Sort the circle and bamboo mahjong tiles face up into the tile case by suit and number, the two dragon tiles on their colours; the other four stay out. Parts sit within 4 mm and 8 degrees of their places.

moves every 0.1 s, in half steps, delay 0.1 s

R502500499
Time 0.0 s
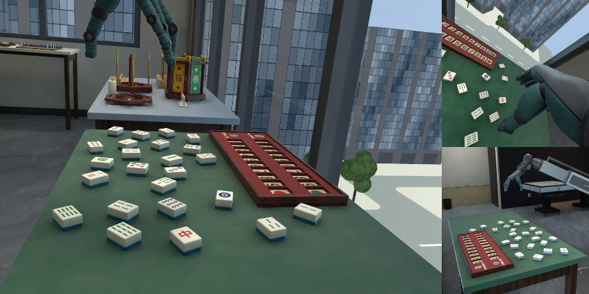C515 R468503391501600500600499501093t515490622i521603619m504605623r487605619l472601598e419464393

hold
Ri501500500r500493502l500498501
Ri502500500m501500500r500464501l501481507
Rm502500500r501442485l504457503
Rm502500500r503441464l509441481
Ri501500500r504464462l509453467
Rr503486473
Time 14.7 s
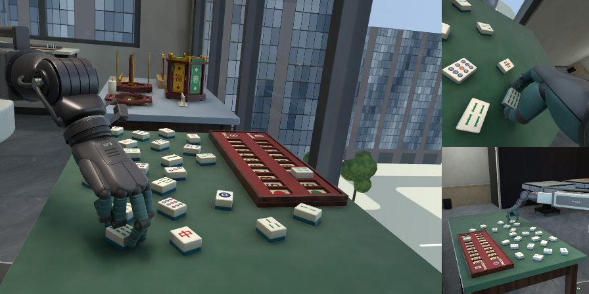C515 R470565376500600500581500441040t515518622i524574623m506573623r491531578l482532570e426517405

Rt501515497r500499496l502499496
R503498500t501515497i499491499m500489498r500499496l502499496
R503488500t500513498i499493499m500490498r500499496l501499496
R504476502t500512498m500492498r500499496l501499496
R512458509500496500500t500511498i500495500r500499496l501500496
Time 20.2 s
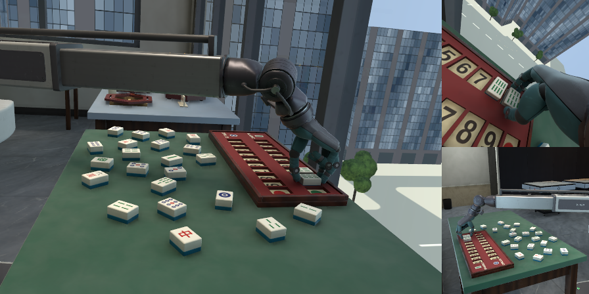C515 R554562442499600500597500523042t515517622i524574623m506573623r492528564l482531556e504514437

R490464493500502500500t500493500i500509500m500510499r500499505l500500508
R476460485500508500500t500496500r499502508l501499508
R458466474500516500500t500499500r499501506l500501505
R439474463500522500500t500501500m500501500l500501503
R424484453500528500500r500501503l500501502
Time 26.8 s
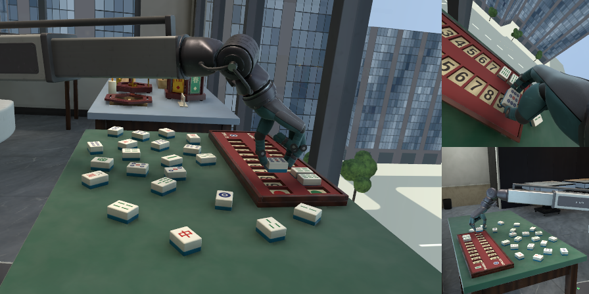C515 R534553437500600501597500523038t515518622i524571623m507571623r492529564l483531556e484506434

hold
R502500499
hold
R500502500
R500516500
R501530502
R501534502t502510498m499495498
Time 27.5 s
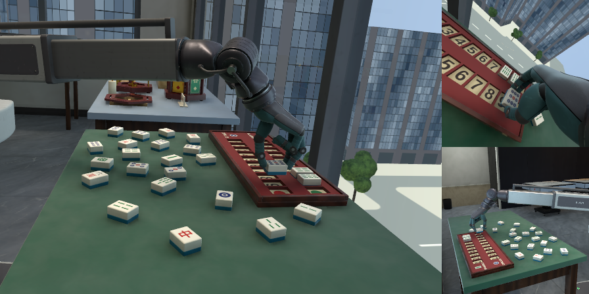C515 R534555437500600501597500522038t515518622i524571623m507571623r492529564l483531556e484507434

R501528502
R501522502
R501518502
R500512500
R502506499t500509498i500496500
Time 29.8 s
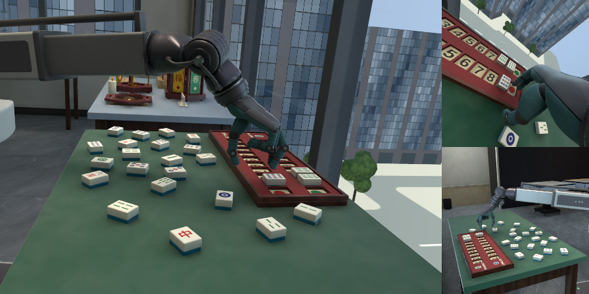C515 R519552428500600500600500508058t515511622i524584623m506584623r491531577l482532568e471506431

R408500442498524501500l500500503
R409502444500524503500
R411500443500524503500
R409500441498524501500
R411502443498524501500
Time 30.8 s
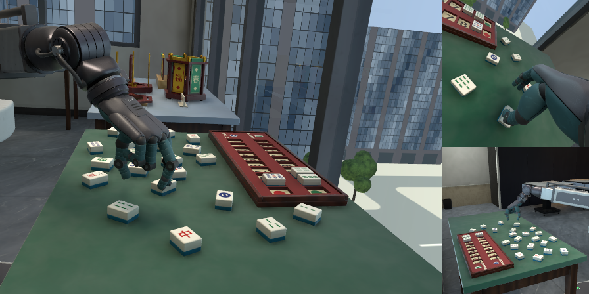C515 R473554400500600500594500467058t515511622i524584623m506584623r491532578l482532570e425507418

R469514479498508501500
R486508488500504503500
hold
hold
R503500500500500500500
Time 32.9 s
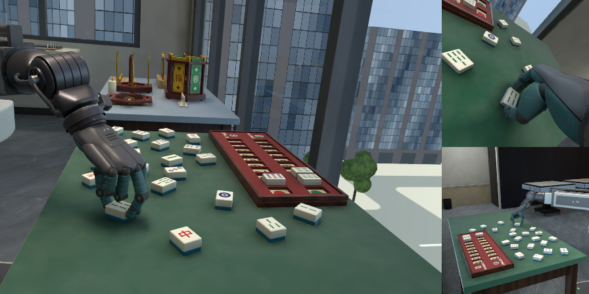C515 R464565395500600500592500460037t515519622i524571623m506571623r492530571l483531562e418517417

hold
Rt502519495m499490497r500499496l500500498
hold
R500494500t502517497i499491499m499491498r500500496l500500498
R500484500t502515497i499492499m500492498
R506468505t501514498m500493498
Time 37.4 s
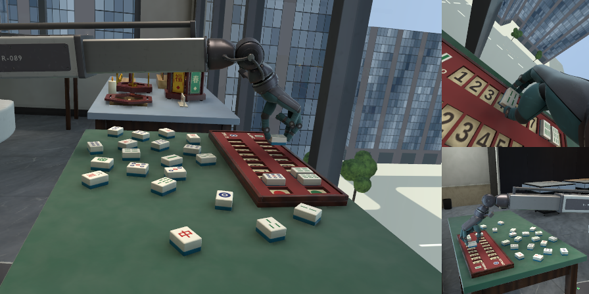C515 R543553491500600500598500522038t516518622i524570623m507570623r492529564l483531556e492506481

R500526497
R500530497500498500500
R500528497
R502520499
R502516499
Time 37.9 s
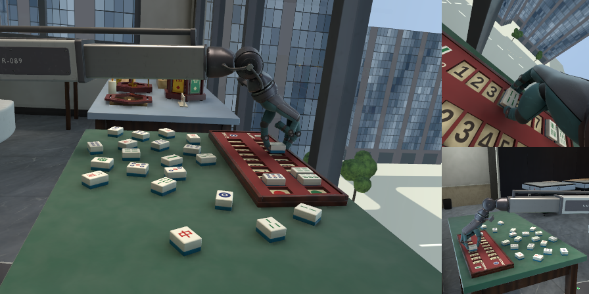C515 R543559491500600500597500523038t516518622i524570623m507570623r492529564l483531556e492511480

R502512499
R499508498
hold
hold
hold
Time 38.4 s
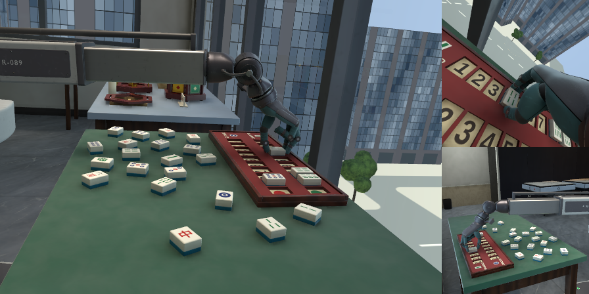C515 R543562491500600500597500523038t516518622i524571623m507571623r492529564l483531556e492514480

Rt501506499i500497500m499497499
R502498499t500499500i500499500m500499500r500500501
Ri500501500m500501500r500500499
Rr500500499
R499500498t500499500i500501500m500501500
R499498498i500501500m500501500
R500488500t500496500i500505500m500505500r500500501l500500501
R499476498t500493500i500510500m500510500r499501507l500501505
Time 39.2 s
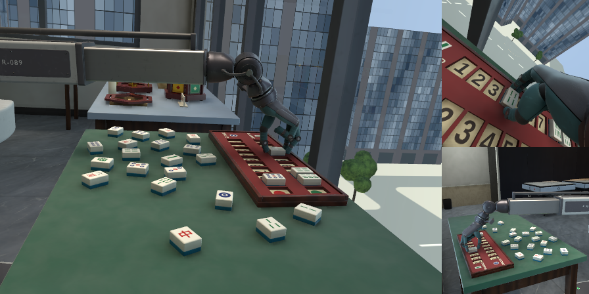C515 R543562491500600500597500523042t515516622i524573624m506573623r493529564l483531556e492514480

R491468492t500493500i499511500m500510500r499500506l500499507
R480464480500498500500t499496499i499507499l500501507
R461466469t499500499r500501503l500500506
R446474459500496500500t500502500r500501503l501500505
R431484447501494502500r500501503l500500505
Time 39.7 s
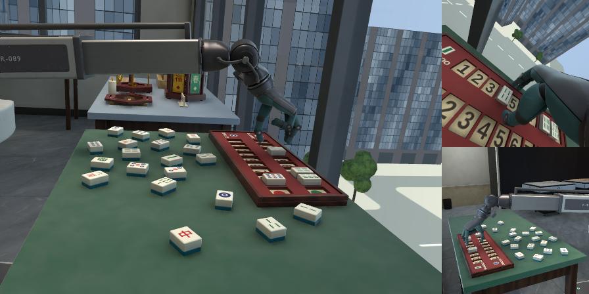C515 R538554487500600500597500524060t515509622i523584623m506584623r492529572l482531564e487507477

R425492439501494502500r499501503l500501502
R419496434500494500500i500499500r499501503l500501502
R419498436500494500500l500501502
R419500436500494503500r500500502
R419500436500494503500l500501502
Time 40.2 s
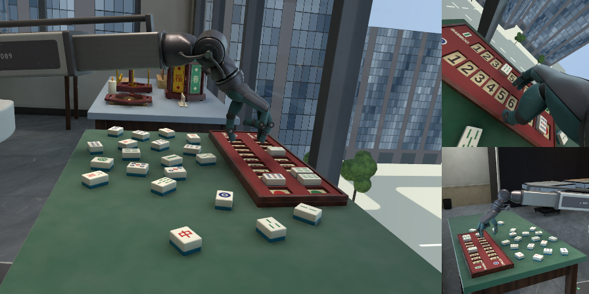C515 R518551472501600500596499529058t515511622i523584623m506584623r491531577l482531569e467505463

R417500435501494502500
R417502435501494502500
R420506435500494503500
R421510437498494501500
R429514444
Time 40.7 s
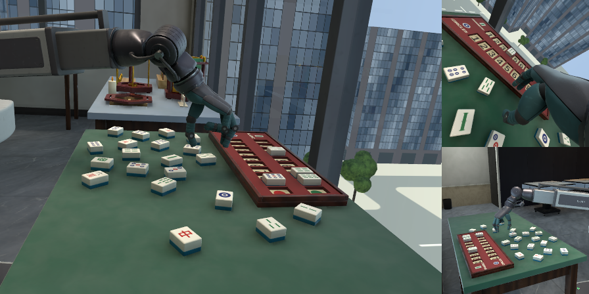C515 R498552457500600500594500534058t515511622i523584623m506584623r491531579l481532570e447506448

R439518451501496502500
R455516464500496503500
R471514475
R487508487
hold
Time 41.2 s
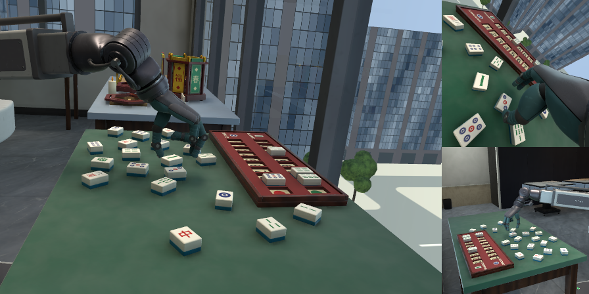C515 R481556444500600500593500537058t515511622i523584623m506584623r491531579l481532570e434509439

hold
hold
R500500500
hold
R501500502
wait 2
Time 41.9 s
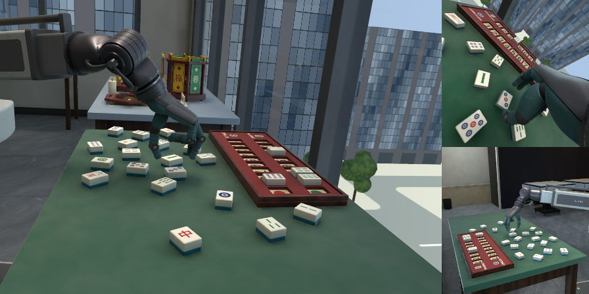C515 R480556443500600500593501537058t515511622i523584623m506584623r491531579l481532570e433509438

hold
R503520500500498500500t500503500i500494500m500496499
R504540502t500507500i500490500m500492499
R504542502t500510500i500488500m500490500
R503534500t500510500i500495500m500495500
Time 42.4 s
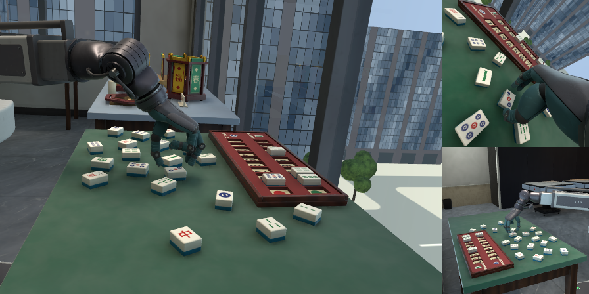C515 R481560444500600500592501538050t515514622i523578623m506580623r491531579l481532570e434513438

R503522500i500497500m500496500
R502514499500498500500t500494500i500501500m500499500
Rt500500499i500496500m500496499r500500498l501500499
Rt501505498i500495499m500495499r500499496l502500497
Rt501510498i500493500m500493499r500499496l502499496
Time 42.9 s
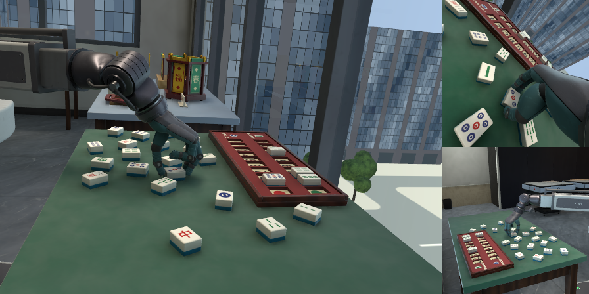C515 R481565444500600500592500539040t515517622i523572623m506573623r491531578l482532570e434517438

Rt501512498i499493499m500493499r500499496l501499496
Rt500513498i499492499m499492498r500499496l501499496
R501490502t501516497i499491499m499491498r500499496l501499496
R502476503t501514497m500492498r500499496l501500496
R510458510500502500500t501513497i500493499m500493498r500499496l501500497
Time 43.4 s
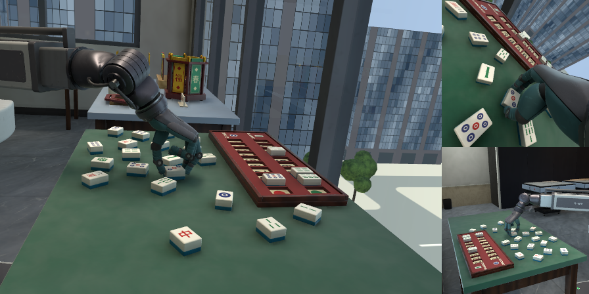C515 R481564444500600500592500539037t515518622i523570623m506570623r491529572l483530563e434516438

R517448519t501512498r500499496l501500497
R529450538500504500500m500494498r500499496l501500497
R540462552500506500500i499494499r500500496
R551478567500506500500t501512498r500500496
R560488578502506499500i499495499m499495499l500501499
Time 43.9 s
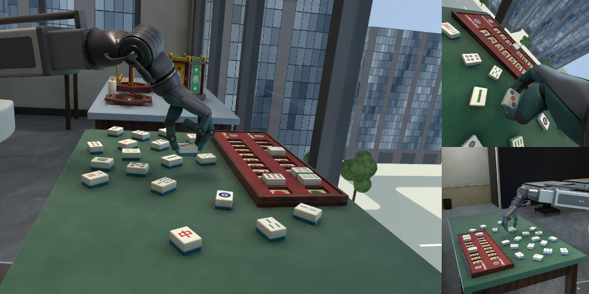C515 R488553453500600499593501536038t515517622i524570623m507570623r492528567l484530558e439507445

R563496583502508499500
R562498581502508499500
R562500581502508499500t501511498r500501497
R562500581500508500500
R562502581500508500500
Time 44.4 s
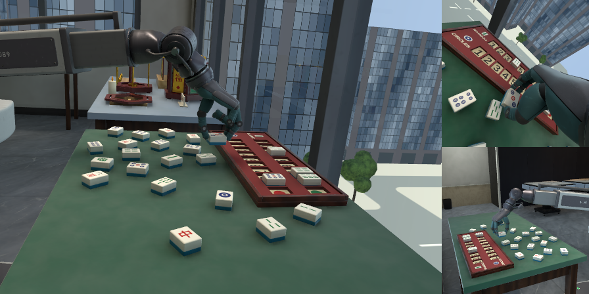C515 R504552474500600500596500529038t515518622i524570623m506570623r492529564l483531556e453505463

R559504581502508499500
R554506574502506499500
R549508563502506499500
R536508543
R522504529
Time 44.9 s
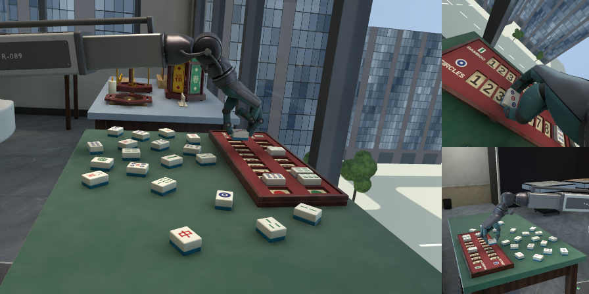C515 R518553493500600500597500523038t515518622i524570623m506570623r492529564l483531556e467506481

R511502514
hold
R500500497500502500500
hold
hold
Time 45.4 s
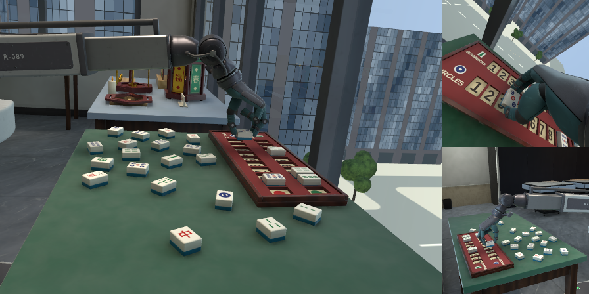C515 R520553497500600501598500522038t515518622i524570623m506570623r492529564l483531556e470507485

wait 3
R502498496
hold
hold
R500500500
hold
R502508499
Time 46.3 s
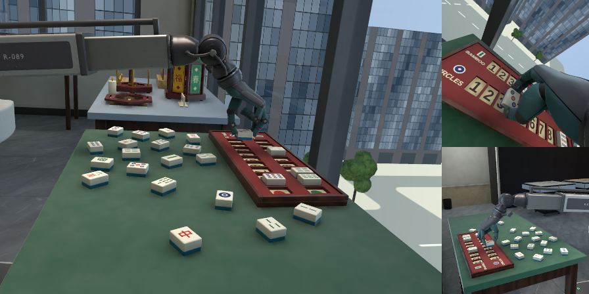C515 R521553496500600501598500522038t515518622i524570623m506570623r492529564l483531556e470507485

R502524499
R502532499
R502530499
R502524499
R502518499
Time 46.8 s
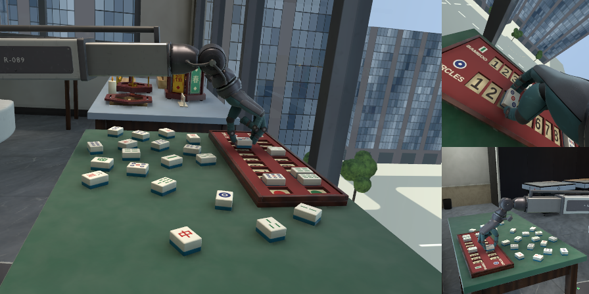C515 R521559496500600500598500522038t515518622i524570623m506570623r492529564l483531556e470511485

R502514499
R502510499t500510498m500494498
R502506499
hold
hold
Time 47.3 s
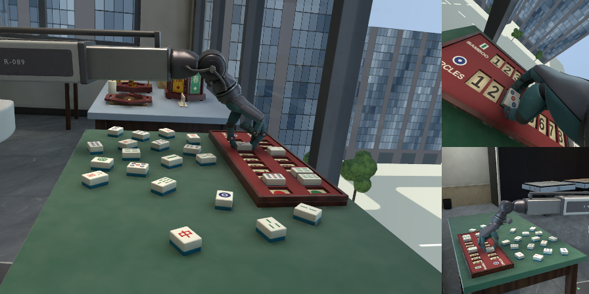C515 R521562496500600500598500522038t515517622i523570623m506570623r492529564l483531556e470514485

Rt500508499i500496500m500496499r500500499
R499500498t500503500i500499500m500499500
Rt500499500i500501500m500501500r499500500l500500499
Rr499500500l500500499
R502500499t500499500i500501500m500501500r500500499l500500501
R502498499t500499500i500501500r501500500l500500501
R502488499t500497500i500503500m500503500
R499478498t500494500i500508500m500508500r500500503l500500502
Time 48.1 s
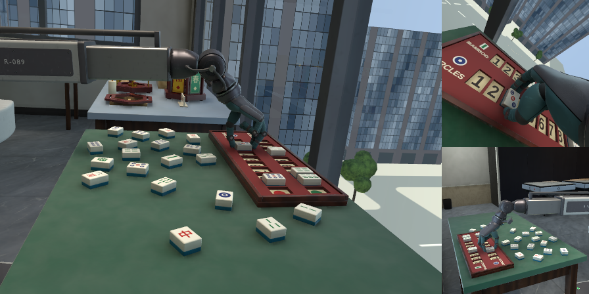C515 R521562496500600500598500522042t515515622i524572623m506572623r492529564l483531556e470514485

R495474496500506500500t500493500i500511500m500511500l500500508
R488474494500514500500t500496500r499501509l500500510
R477480490500524500500t500500499r499501504l500501509
R470486488500530500500t500502500r499501503l500501505
R473492488500528500500t500502500r500501503
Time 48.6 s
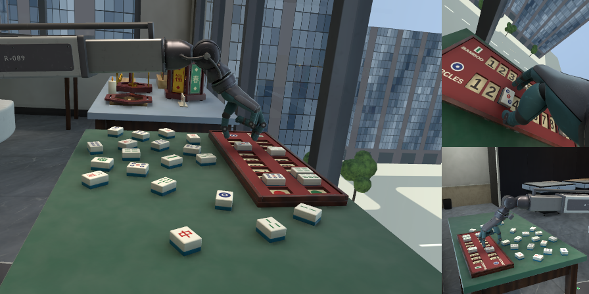C515 R517556495500600501600500510059t515509622i524583623m506583623r492530573l482531566e466509486

R481496492500520500500r500501503l500501502
Rr500501503l500501502
R499500498r500501503l500501502
hold
Rl500500503
hold
B495497500
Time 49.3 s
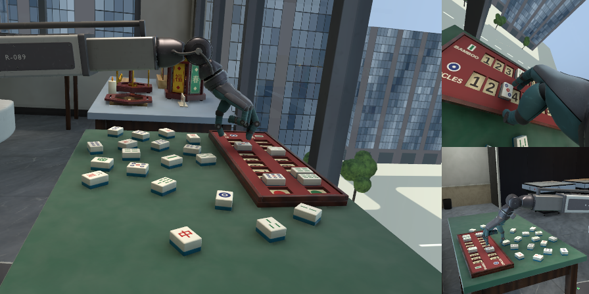C515 R514555494501600501600500498057t515511622i524584623m506583623r492532578l482533569e461508488

B487492500
B477487500
B467481500
B459477500
B452473500
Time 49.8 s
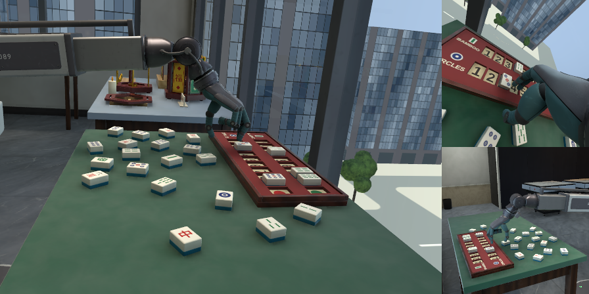C515 R506555489500600501600500498057t515511622i524584623m506583623r492532578l481532571e453508482

B447470500
B443467500
B441465500
B441466500
B442466501
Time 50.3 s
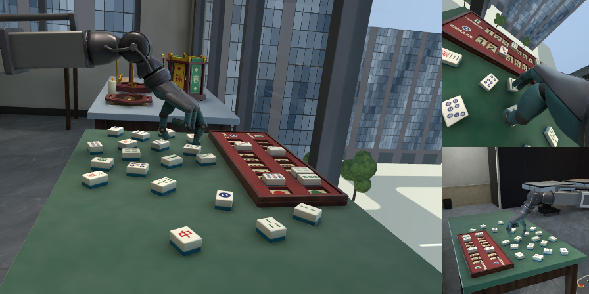C515 R477555472501600501600500498057t515511622i524584623m506583623r492532578l481532571e425508466

B444468501
B449470500
B455474500
B463479500
B471484500
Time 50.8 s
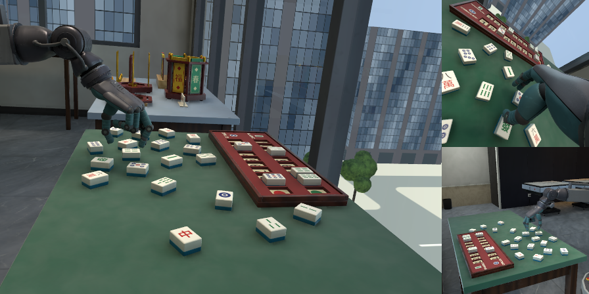C515 R449555455501600501600499498057t515511622i524584623m506583623r492532578l481532571e397508449

B480489500
B491494500
hold
hold
hold
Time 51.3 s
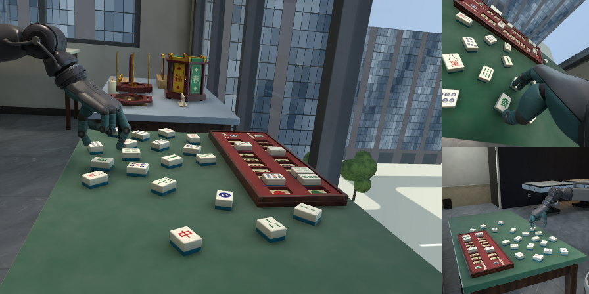C515 R441555449501600501600499498057t515511622i524584623m506583623r492532578l481532571e388508444

hold
hold
hold
R498522497t500502500m500497500
R495542496t500505500i500496500m500494500
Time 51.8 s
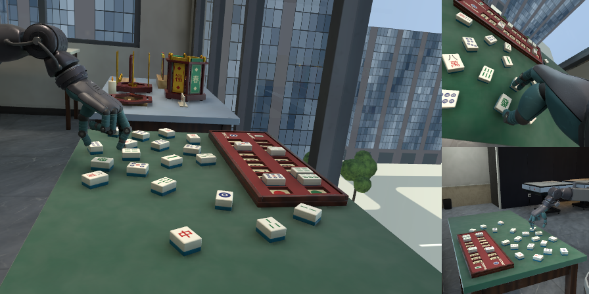C515 R441555450501600501600499498057t515511622i524584623m506583623r492532578l481532571e388508444

R494546495t500509500i500493500m500491500
R495536496500502500500t500510500i500491500m500494500
R499524498t500508500i500491500m500494500
R502514499t500505500i500496500m500495500
R502506499t500496499i500496499m500498499l501500500
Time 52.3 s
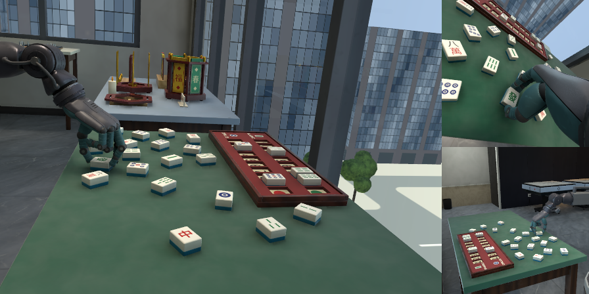C515 R440565449500600501600500497039t515520622i524574623m506574623r492532578l481532571e387516444

Rt501504498i499494499m500495498r500499497l501500498
Rt501513497i499491499m500493498r500499496l502499496
Rt502516496m500493498r500499496
Rt501517496i499491499m499492498r500499496l502499496
R502490499t501513498r500499496l501499496
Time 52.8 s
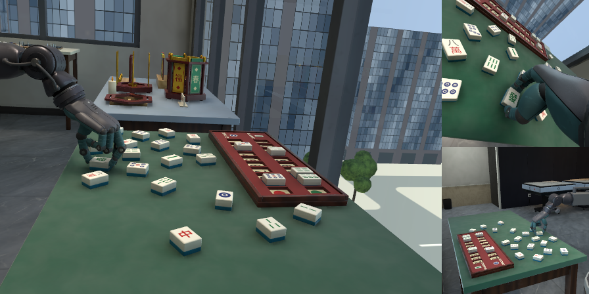C515 R440565449501600501600500497037t515520621i524572623m507572623r492531575l483531567e387517444

R504476499t501511498m500493499r500499496l501499496
R514458502500496500500t501511498i500492499m500494499r500499496l501499496
R529448505500494500500t501511498i500494499m500495499r500499496l501500496
R553452510500490500500t501510498r500499496
R577462514500486500500r500499496l500500498
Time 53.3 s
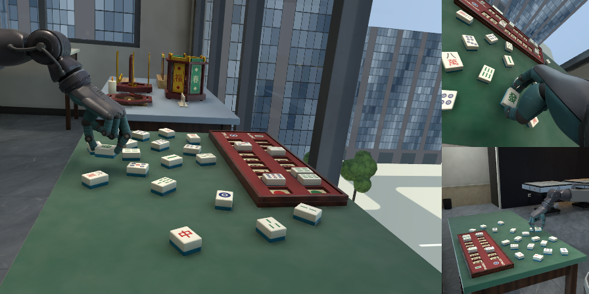C515 R444556450501600501600499500038t515519622i524571623m506571623r492529569l484530560e390510444

R595480518500482500500r500499496l500500498
R605490523500478500500t501510498r500500496l500501498
R601500521500480500500
R587506519502482499500
R565508513502486499500m500496499r499500498
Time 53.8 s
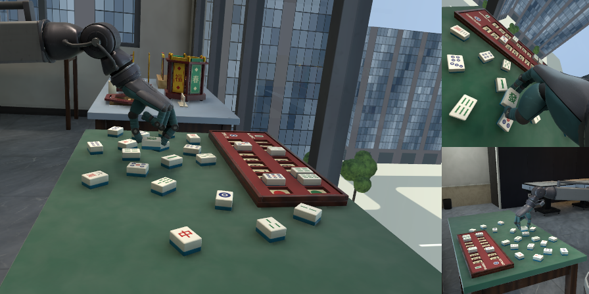C515 R469552455499600500599501517038t515518622i524571623m506571623r492529565l483531557e415505445

R543506507502492499500
R520502503
hold
hold
hold
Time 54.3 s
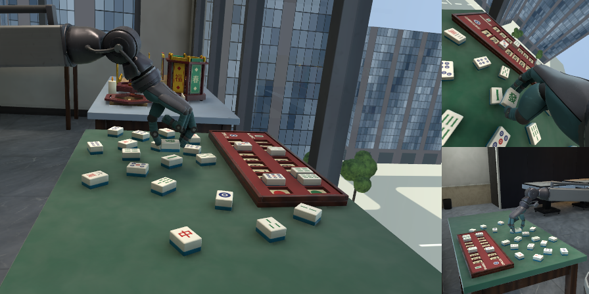C515 R476553457500600501597500522038t515518622i524571623m507571623r492528564l483531556e426506445

hold
B502499500
B509497500
B520494500
B531490500
B541487500
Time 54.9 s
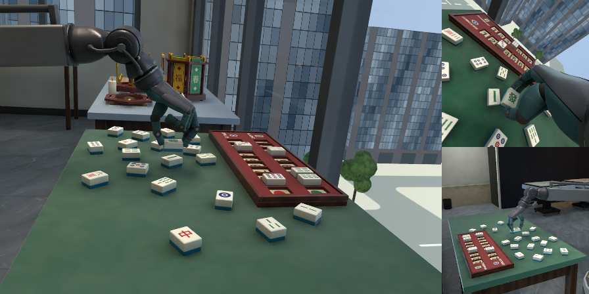C515 R480553456500600501597500522038t515518622i524571623m507571623r492528564l483531556e429506444

B548485500
B555483500
B560482500
B564480501
R502502499 B565480501
